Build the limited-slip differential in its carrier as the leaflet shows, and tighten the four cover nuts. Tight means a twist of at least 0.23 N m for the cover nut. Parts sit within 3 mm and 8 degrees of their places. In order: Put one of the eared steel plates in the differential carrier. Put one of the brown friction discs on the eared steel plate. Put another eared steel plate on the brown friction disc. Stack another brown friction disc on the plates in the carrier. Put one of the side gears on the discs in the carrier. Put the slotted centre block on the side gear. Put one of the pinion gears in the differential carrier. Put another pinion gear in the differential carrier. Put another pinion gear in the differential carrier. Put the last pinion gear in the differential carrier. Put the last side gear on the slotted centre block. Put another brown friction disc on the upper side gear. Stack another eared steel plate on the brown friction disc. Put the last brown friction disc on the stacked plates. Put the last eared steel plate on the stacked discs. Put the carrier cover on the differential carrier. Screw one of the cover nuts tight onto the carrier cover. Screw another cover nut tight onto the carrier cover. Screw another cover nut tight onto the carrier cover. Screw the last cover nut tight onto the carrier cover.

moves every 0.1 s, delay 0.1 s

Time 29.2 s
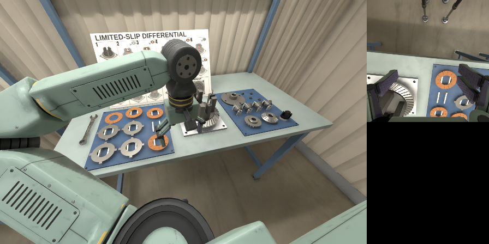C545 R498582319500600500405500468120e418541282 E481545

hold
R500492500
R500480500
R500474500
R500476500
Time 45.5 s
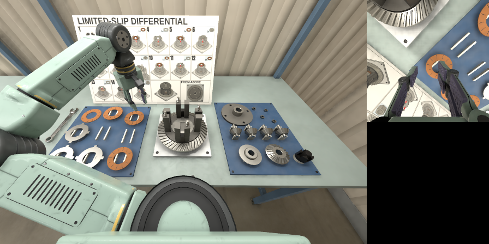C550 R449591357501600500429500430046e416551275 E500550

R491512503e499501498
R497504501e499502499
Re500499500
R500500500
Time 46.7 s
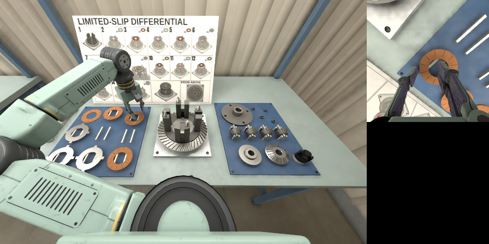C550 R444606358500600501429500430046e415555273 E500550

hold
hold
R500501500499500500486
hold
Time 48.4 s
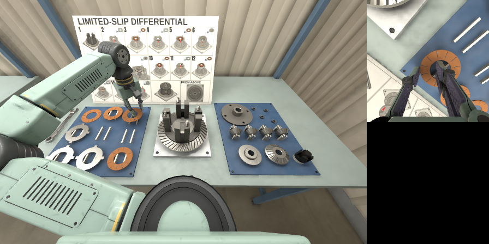C550 R444602359500600500429500430035e415553274 E500550

hold
hold
R499500500
hold
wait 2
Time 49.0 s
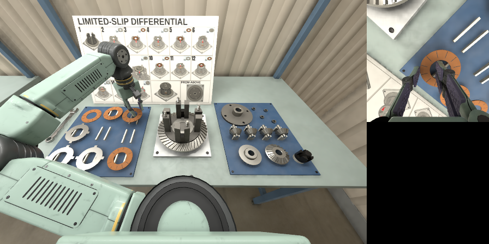C550 R444602358500600500429500430035e415553274 E500550

R507488497
R514474495
R521461492
R526454491
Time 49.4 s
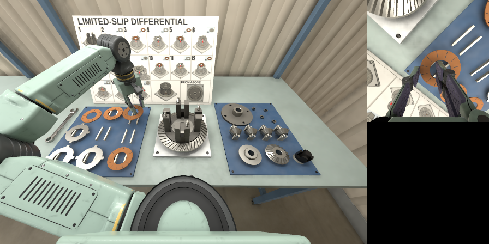C550 R448594357499600501429500430035e416550274 E500550

R530449490
R534447489
R542457486
R551468483499501499500e511487514
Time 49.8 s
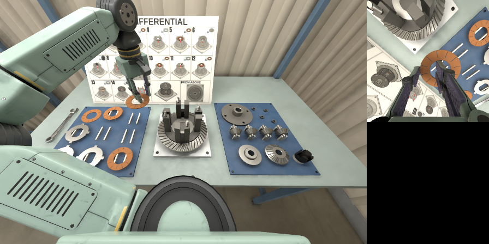C550 R459576353499600501429500430035e421539275 E500550

R557483480e510493517
R560495480
R560500480
R559501480e514492521
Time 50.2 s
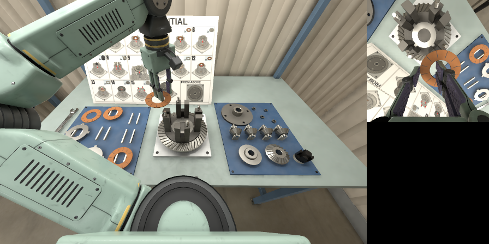C550 R486567344499600500428500430035e426534281 E500550

R546507484e509504524
R533514488e506507520
R516516495
R506514498
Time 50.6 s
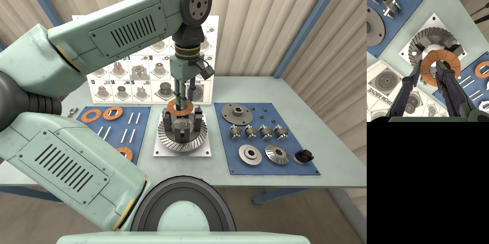C550 R503570338499600500428500430035e431532289 E500550

R501508500
hold
hold
R500505500
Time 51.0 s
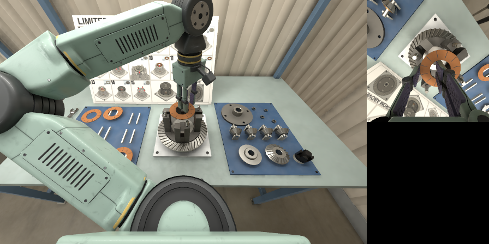C550 R504573337500600500428500430035e430534290 E500550

R500512500
R500518500
R500523500
R500527500
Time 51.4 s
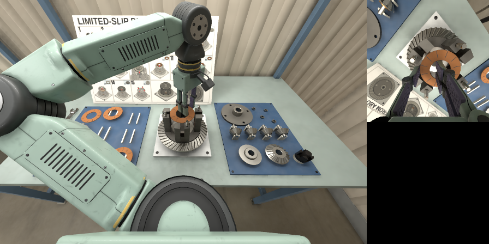C550 R504579337500600500428500430035e429536291 E500550

R500530500
R500528500
R500524500
R500519500
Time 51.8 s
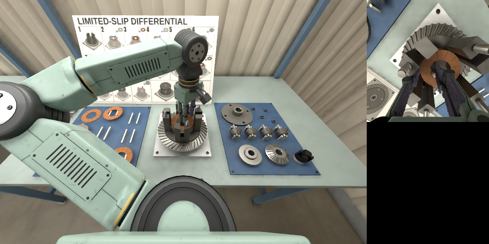C550 R504591338500600500428500430035e427541292 E500550

R500515500
R500509500
R500505500e500498498
Re500497498
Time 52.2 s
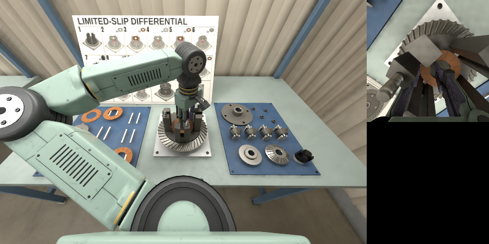C550 R504597338500600500428500430035e426544292 E500550

hold
hold
hold
R500500500500500500510
R500500500500500500508
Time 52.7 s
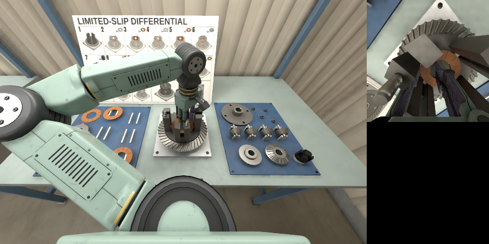C550 R504597338500600500428500430035e426543292 E500550

hold
hold
hold
hold
R500486500
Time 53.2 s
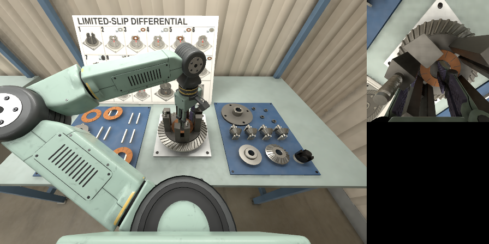C550 R504597338500600500428500430044e426543292 E500550

R500471500
R500456500
R499449499
R492445497
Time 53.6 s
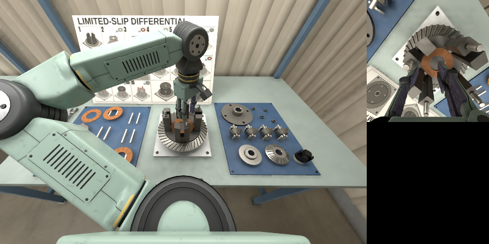C550 R504583338500600500428500430043e428539291 E500550

R482449494
R463468487e487499472
R447489481e476514460
R439501479e473523455
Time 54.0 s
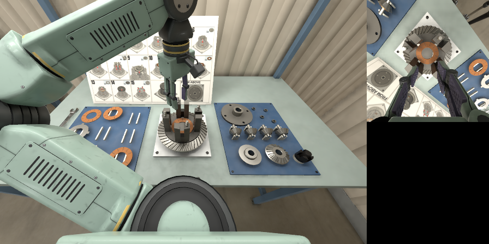C550 R496566335500600501428501430043e426534284 E500550

R437504479e478515445
R439508479e486503435
R440513478e491504436
R441521479e496507440
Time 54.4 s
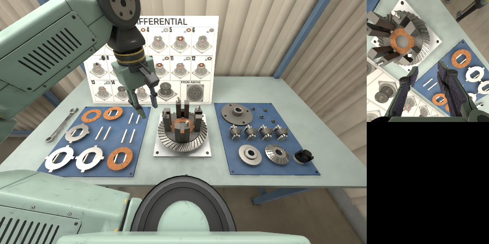C550 R467569325501600501428501430043e417541261 E500550

R444528481e500508445
R446531481e502510450
R448531481e506506454
R448531482500499501500e505511461
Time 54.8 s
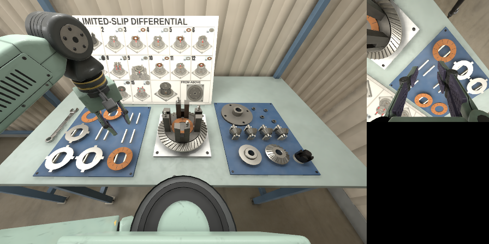C550 R446579318501600500428501430044e416545237 E500550

R448531482e503518468
R453529484e506508473
R459525486e507503478
R467519489e504506485
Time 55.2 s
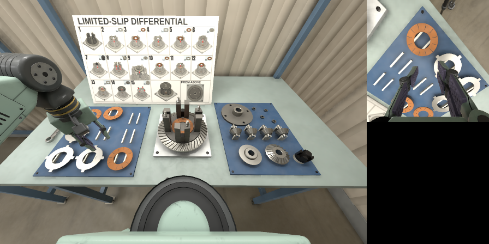C550 R423593309501600500429500430043e418550222 E500550

R477514493
R488507496
R496502499
hold
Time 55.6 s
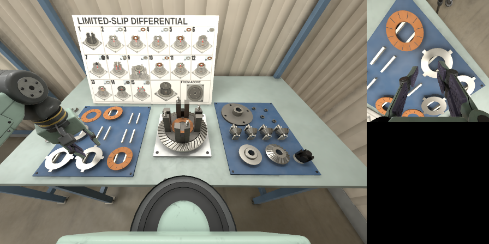C550 R414597307500600500429500430044e419552218 E500550

hold
R501507500
R501514500
R501518500
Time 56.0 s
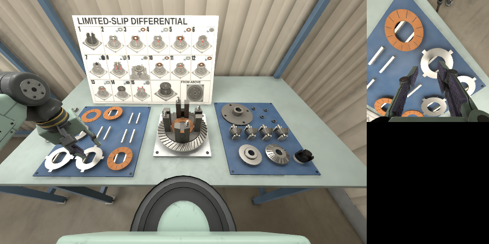C550 R414599307500600500429500430043e419553218 E500550

R501517500
R501514500
R500511500
R500507500
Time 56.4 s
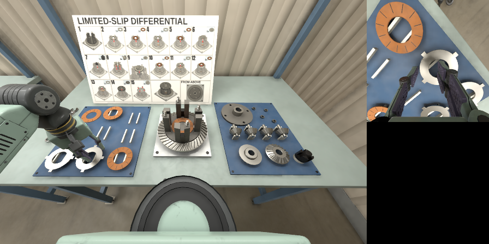C550 R415606307500600500429500430044e418556217 E500550

R500503500
hold
R500501500500500500488
hold
hold
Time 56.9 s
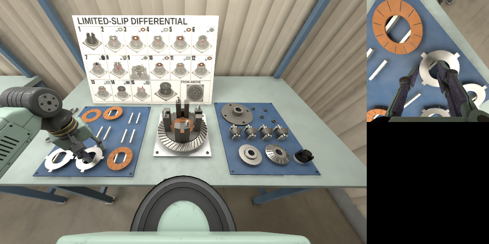C550 R415607307500600500429500430043e418557217 E500550

hold
R501501501500501500493
hold
hold
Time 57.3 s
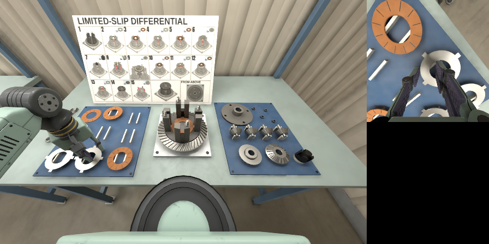C550 R415607307500600500429500430035e418557217 E500550

R500498500
R500493500
R500486500
R500482500
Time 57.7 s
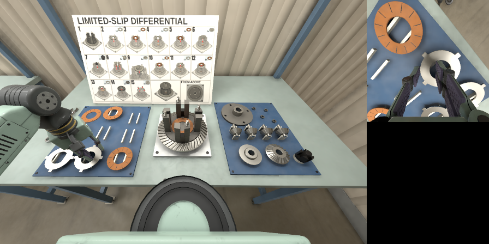C550 R415606307500600500428500430035e418557217 E500550

R500487500
hold
hold
hold
R510492504
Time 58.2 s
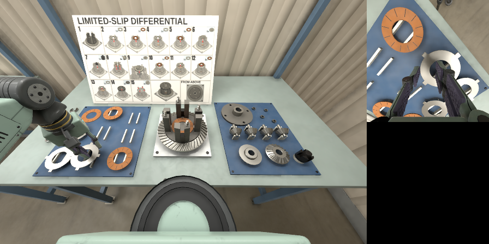C550 R415601307500600500428500430035e419554218 E500550

R522483508
R533475511
R540469514e502475517
R545465515e503471521
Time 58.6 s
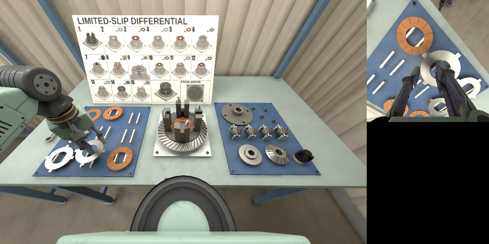C550 R423595310499600500428500430035e419550221 E500550

R548463517500499499500e501476527
R548464517e496487533
R548465517e494493540
R551466518e494495548
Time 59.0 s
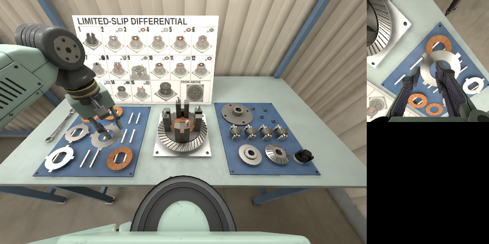C550 R442580316499600500429500429035e419541232 E500550

R553470518e496496554
R555479519e500497557
R556489520e505495557
R559496521e510494559
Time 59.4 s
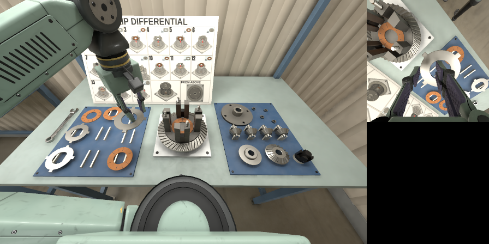C550 R462569323499600500429500429035e418538254 E500550

R560498521e516488554
R558500520
R556501519e524487547
R545507516e518500543
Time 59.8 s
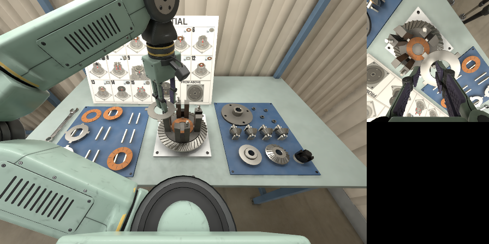C550 R490567332499600499429499430035e425533277 E500550

R530514512e511506530
R515516506
R505513502
R500508500
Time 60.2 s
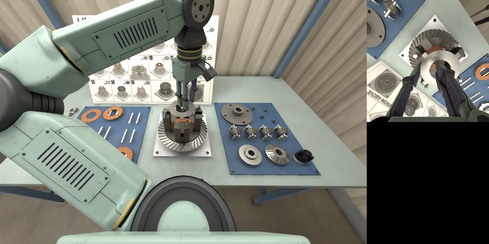C550 R504571337500600500429500430035e431533290 E500550

hold
hold
hold
R499505500
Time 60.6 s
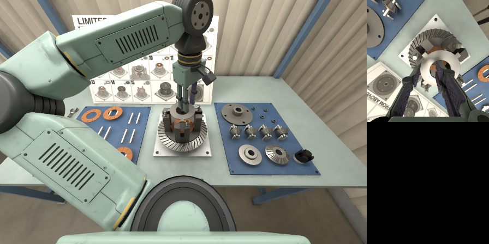C550 R504573337500600500429500430035e430534290 E500550

R499511501
R500517501
R500521500
R500526500
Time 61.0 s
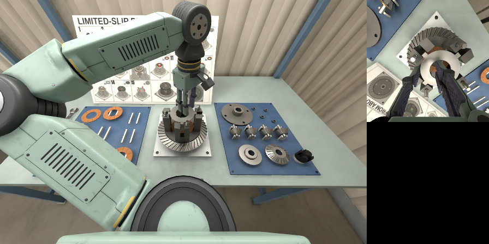C550 R504579338500600500429500430035e429536291 E500550

R499528500
R500527500
R500524499
R500519500
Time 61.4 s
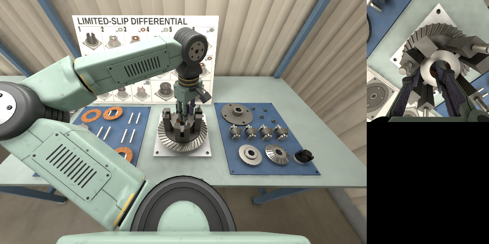C550 R504590338500600500429500430035e427541292 E500550

R500514500
R500508500
R500504500
R500502500
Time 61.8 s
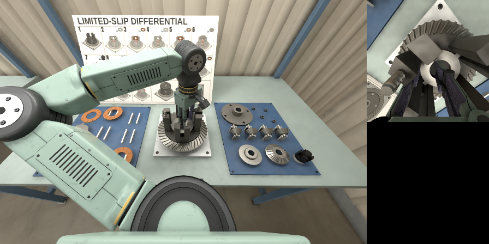C550 R504596338500600500429500430035e426544292 E500550

hold
hold
R500500500500500500510
R500500500500500500508
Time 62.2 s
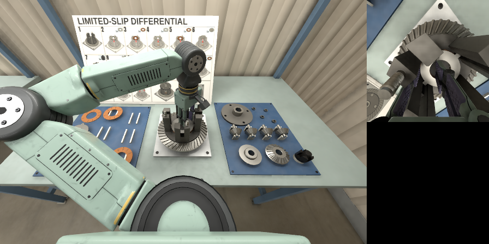C550 R504596338500600500429500430035e426544292 E500550

hold
hold
hold
hold
R500485500
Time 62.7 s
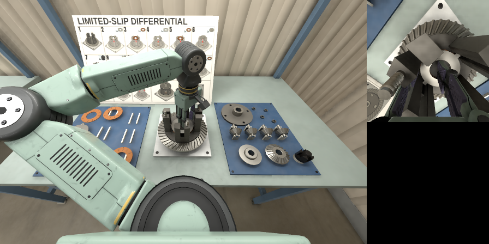C550 R504596338500600500429500430043e426544293 E500550

R500469500e505484495
R500454500
R498446499
R489445494
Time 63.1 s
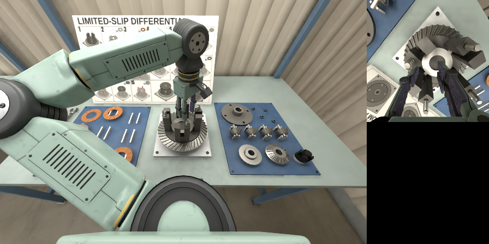C550 R504582338500600500429500430043e428538291 E500550

R476453487500500500503
R459474478
R446493472e473518455
R440503469e474516440
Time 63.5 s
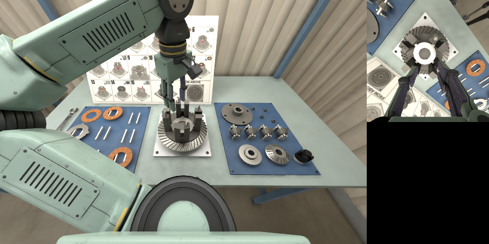C550 R494566333500600501429501430046e425536282 E500550

R440507469e482508429
R443517470e489507426
R448529472e494511431
R454540476e499513437
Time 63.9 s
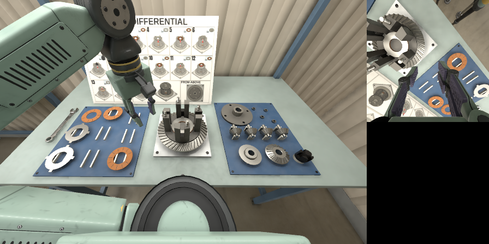C550 R466571318501600501429501430046e416542254 E500550

R459546479e502516446
R465545481e506511453
R470540484e506512462
R476531487
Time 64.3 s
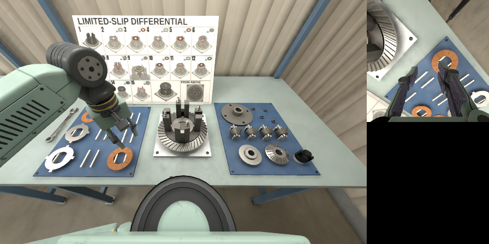C550 R452588311501600500429501430046e417548230 E500550

R483522491500501501500
R491511495
hold
R500500500
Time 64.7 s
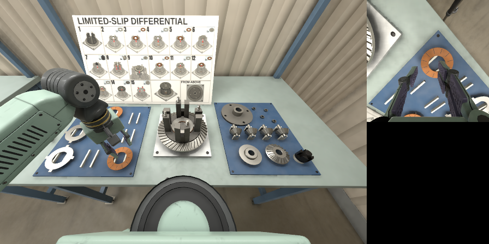C550 R444598306500600500428500430046e417554222 E500550

hold
R500501500
R500507500
R500513500
R500516500
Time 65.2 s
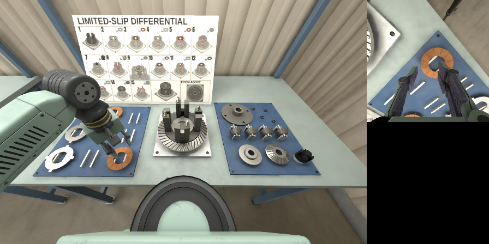C550 R444599307500600500428500430046e417554222 E500550

R501517500
R500514500
R500511500
R500507500
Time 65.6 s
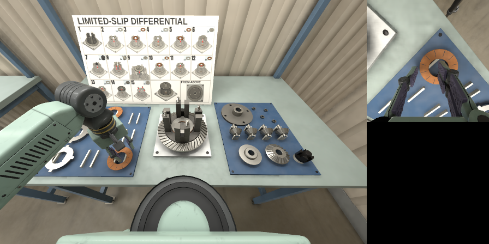C550 R444605307500600500428500430046e417558221 E500550

hold
R500501500
R500501500500499500486
hold
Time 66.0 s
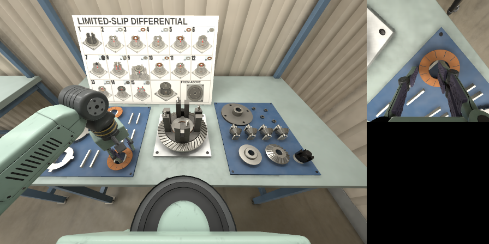C550 R444607307500600500428500430046e416559221 E500550

hold
hold
hold
hold
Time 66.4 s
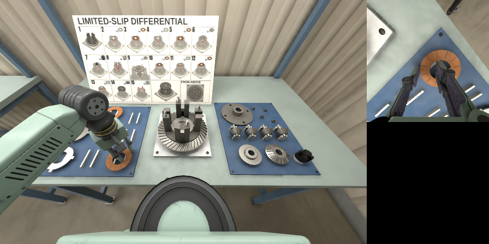C550 R444607306500600500429500430036e416558221 E500550

R500500501500500500494
R500497501
R500493500
R500487500
R500483500
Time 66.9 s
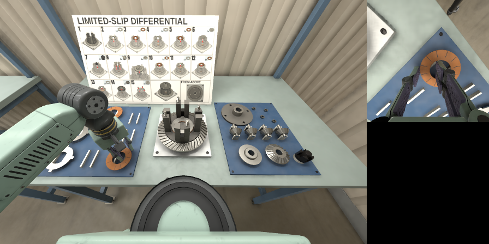C550 R444606307500600500429500430036e416558221 E500550

R500487500
hold
hold
hold
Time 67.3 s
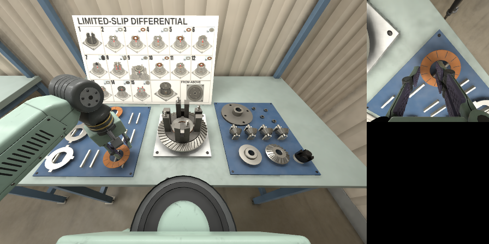C550 R444601307500600500429500430035e417555222 E500550

R506489503e501489503
R513477506
R519465510
R522460512
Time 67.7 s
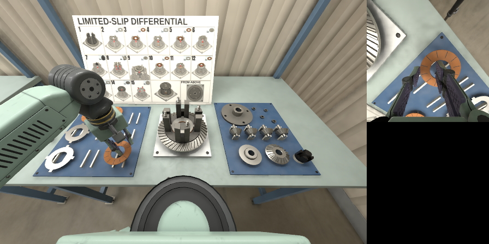C550 R447595308499600500429499430035e417552224 E500550

R525453513
R528453514e503475531
R533457517e497488545
R538464520e496494555
